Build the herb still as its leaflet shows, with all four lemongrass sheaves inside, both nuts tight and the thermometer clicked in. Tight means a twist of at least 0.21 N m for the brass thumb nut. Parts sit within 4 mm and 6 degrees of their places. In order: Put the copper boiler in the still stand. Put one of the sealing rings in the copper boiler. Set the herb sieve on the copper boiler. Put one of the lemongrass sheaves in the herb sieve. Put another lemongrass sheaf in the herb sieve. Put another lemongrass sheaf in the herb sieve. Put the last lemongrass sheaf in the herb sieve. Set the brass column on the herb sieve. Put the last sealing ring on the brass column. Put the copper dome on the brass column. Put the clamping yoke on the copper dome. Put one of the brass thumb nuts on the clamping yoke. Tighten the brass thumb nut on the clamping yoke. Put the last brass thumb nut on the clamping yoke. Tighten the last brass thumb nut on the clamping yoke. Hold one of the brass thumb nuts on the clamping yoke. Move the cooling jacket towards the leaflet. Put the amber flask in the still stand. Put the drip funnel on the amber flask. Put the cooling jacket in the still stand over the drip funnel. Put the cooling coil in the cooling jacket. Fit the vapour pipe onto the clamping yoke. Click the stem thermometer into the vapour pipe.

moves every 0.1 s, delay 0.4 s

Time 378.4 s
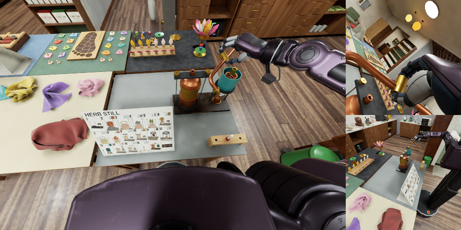C562 R546565343460576551437437545030t512517604i519560605m505560605r492536547l482535542e614545256

R506513519519518513500e495539503
R506513518518517512500e490555503
R507513517517517512500e484567501
R506512515515515510500e476570499
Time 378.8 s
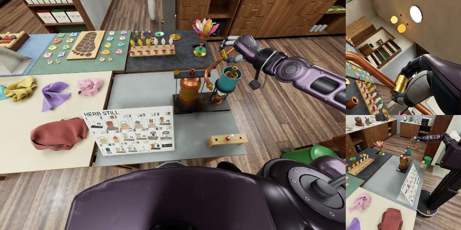C562 R547567350460560570453422540030t512517604i519559605m505560605r492536547l482535542e613553257

R501508514514512508500e460581497
R500509514513512509500e389634493
R501509514513512510500e398603497
R509517520511518511500e412570503
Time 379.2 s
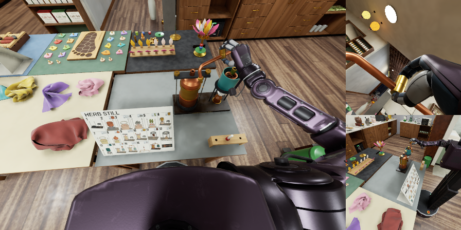C562 R549571357470535589474408528030t512517604i519559605m505560605r492536547l482535542e607577258

R511522523511520512500e436540509
R503518516511513509500e465516510
R500514510510508506500e483506509
R499510504
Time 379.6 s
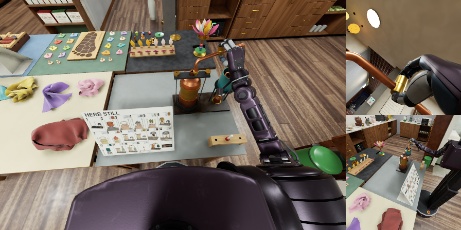C562 R551573363481514597489401512030t512517604i519559605m505560605r492536547l482535542e578611258

R499502500502502500500t504527491
R499498499
R498498499500500500500
R498499499
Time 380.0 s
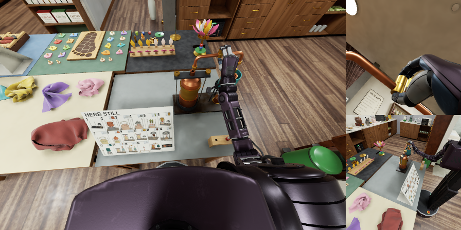C562 R552579368493501600500400501030t512517604i519559605m505560605r492536547l482535542e569615260

R498501499500501502500
R498504499500502503500
R498506499
R498507499
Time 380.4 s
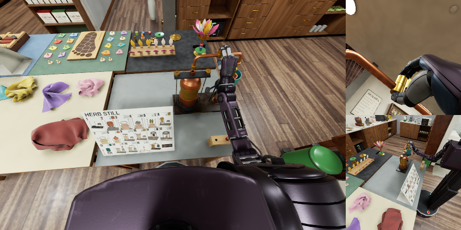C562 R552579368494500600500400500030t513517604i519559605m505560605r492536547l482535542e568616261

R499508499
R499508499
R499508500
R499508499
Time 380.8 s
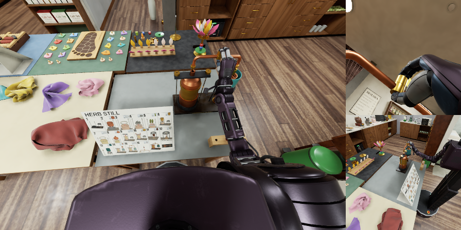C562 R552581368495500600503400500030t513517604i519559605m505560605r492536547l482535542e566617260

R499505499
hold
hold
hold
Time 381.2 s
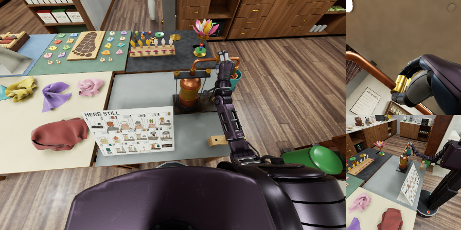C562 R552586368495500600503400500030t512517604i520559605m506560605r492536547l482535542e566617260

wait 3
Rt501515497i499493498m500494498
Rt500499500i500499500m500499500
Rt500498500i500502500m500502500
Rt500496500i500504500m500504500
R499500500t500491500i500510500m500510500r500500501l500499501
Rt501490500i500511500m500511500r500498505l500498504
Rt501494500r500499503l500499503
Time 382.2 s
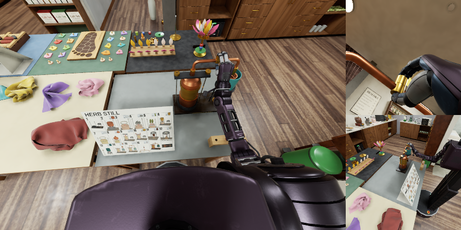C562 R552586368495500600503400500034t512514604i520561605m506561606r492536547l482535542e567617260

Rr500498505l501498503
Rm500501500r500499504l501499504
Rt500501500r500499504
hold
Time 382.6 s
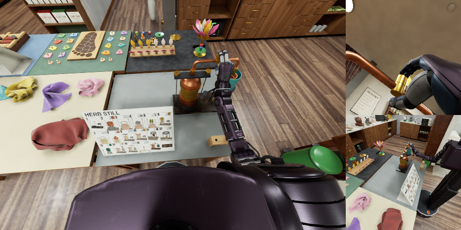C562 R552586368495500600503400500054t513505604i520572605m506572606r492535551l482534545e567617260

hold
R500500477l500500501
R502501457499500500500
R505506456493499499500
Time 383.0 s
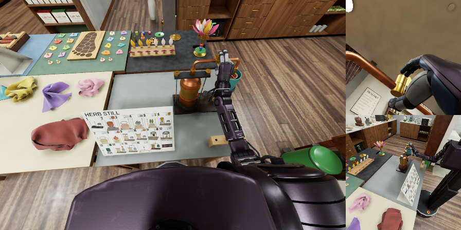C562 R552586368495500600503400500055t513506604i520573605m506573605r492534555l482532549e567617260

R507512467487498497500
R508517473483497496500
R509518475482497496500
R509518475482497496500
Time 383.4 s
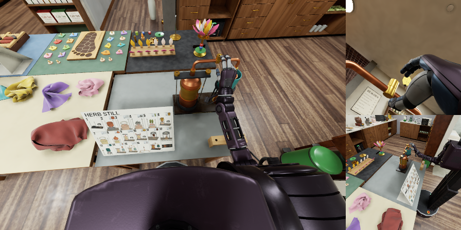C562 R553587357495502600503400502054t513506604i520573605m506573605r492534555l482532550e567618251

R508517475482497496500
R508518475481497496500
R509518476482497496500
R509518476482497496500
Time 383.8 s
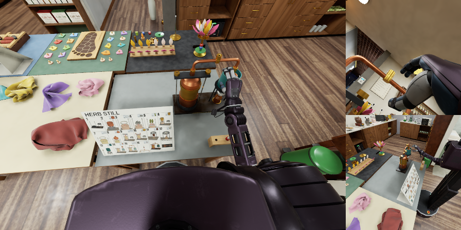C562 R557595346492527596497404527054t513506604i520573605m506573605r492534555l482532550e569619235

R509517477482497496500
R508517477482497496500
R508518476481497496500e510489483
R508518476481497496500e511488485
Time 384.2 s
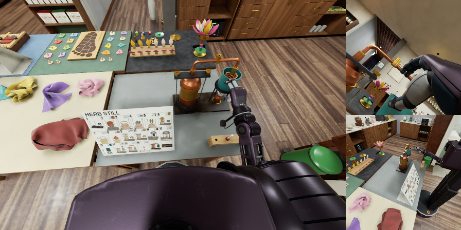C562 R561603335490551585490414551054t513506604i520573605m506573605r492534555l482532550e570616223

R508518477482497496500e515485486
R508518478482497496500e517483488
R509519478482498496500e518483490
R508519477481497496500e518482491
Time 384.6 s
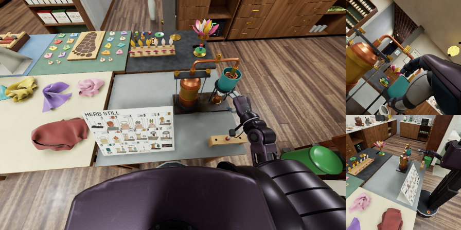C562 R565612323490575565482434573054t513506604i520573605m506573605r492534555l482532550e575611214

R508519477481497496500e518482493
R508519477481497496500
R508519478482497496500
R508519477482497495500
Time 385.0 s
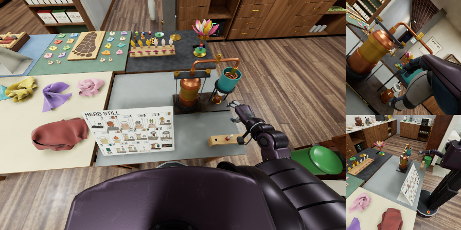C562 R569620314493588547477453585054t513506604i520573605m506573605r492534555l482532550e580605210

R507520478482497496500
R506522482484498497500
R505522487488498497500
R502514493
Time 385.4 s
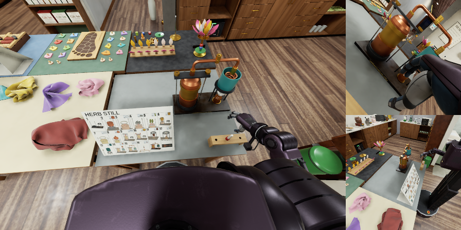C562 R572628303496598522471478593054t513506604i520573605m506573605r492534555l482532550e587598207

hold
hold
hold
hold
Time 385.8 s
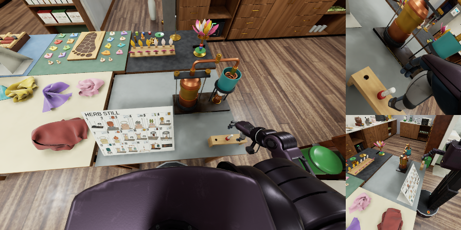C562 R575637295501600502467499594054t513506604i520573605m506573605r492534555l482532550e592594208

hold
R499500502
hold
R499500502
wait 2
R499503500499500500500t500506500i500494500m500494500
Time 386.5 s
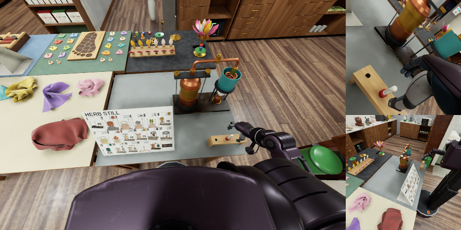C562 R575638295501600501467499594054t513506604i520573605m506573605r492534555l482532550e592594208

R499506500t500512500i500488500m500488500
R499508501t500512500i500488500m500488500
R499508501t500506500i500498500m499497499
R500508501i500497500m500497500
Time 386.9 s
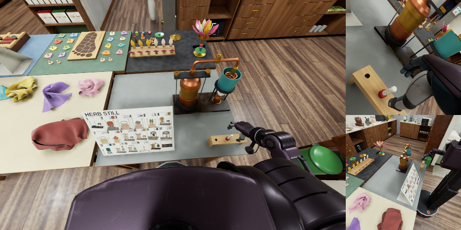C562 R575638296501600501467499594052t513507604i520571605m506572606r492534555l482532550e592594208

R500508501t500505499i500496499m500496499
R500508501t501515496i499490498m500490497r500500498l500501498
R499509500499500500500t500504500i500498500m500498500r500501500l500501500
R499516500t499496501i501503501m500503501r500500501l500500501
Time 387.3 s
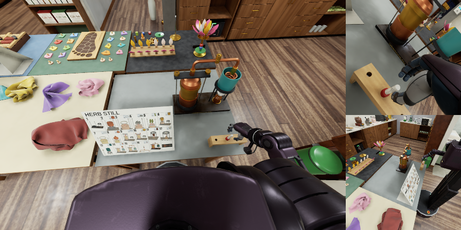C562 R576641296500600501467500594032t513518605i520562605m505562605r492534555l482532550e591595208

R499523501t499492502i501504501l500500501
R499522501
R499515500
R499507500
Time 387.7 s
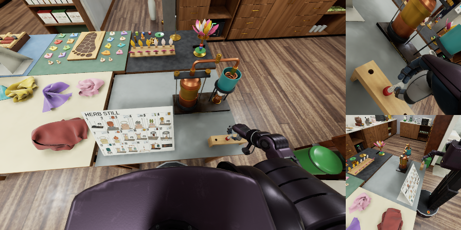C562 R576646296500600500467500594021t513524604i520557605m505558605r492534555l482533550e590596209

hold
hold
hold
Rt500506500i500495500m500495500
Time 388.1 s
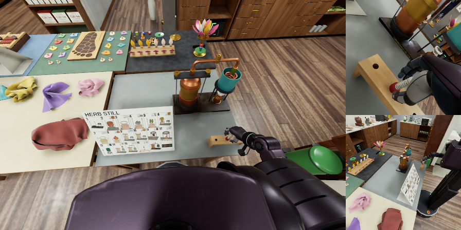C562 R576653296500600500467500594028t512519605i520559605m505560605r492534556l482533550e589598209

hold
Rt500506500i500495500m500495500
Rt500505500i500495500m500495500
Rt500505500i500495500m500495500
Rt500505500i500495500m500495500
Rt500505500i500495500m500495500
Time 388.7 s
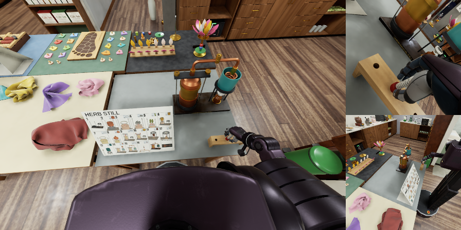C562 R576653296500600500467500594018t512525605i520554605m505555605r492534556l482533550e589598209

Ri500494500m500495500
Rt500500499i500494500m500500499
Rt500505498i499498499m500498499
Rt501510497i499498498m499496498r500500499l501500499
